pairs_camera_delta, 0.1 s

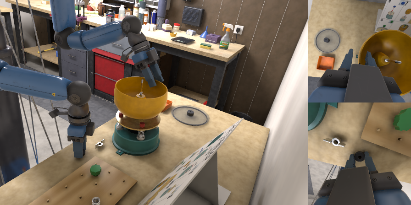R -257 167 808, -13 87 47, -1 47 -88, 31. L 7 -81 890, 40 90 17, -57 39 -72, 40. Camera 572, 12 -88 -47

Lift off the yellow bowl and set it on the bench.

R: position x=+0 y=+2 z=+1 rotation rx=+0.0 ry=+0.0 rz=-0.1 grip=-31 | L: position x=+0 y=-1 z=+0 grip=-40
